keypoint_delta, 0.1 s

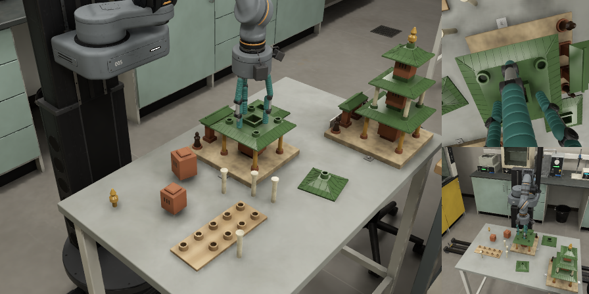R 81 711 1181, 0 100 0, -98 0 22, 69. Camera 856, 0 57 82, 100 0 0

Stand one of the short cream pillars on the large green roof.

R493481487463501509538500493
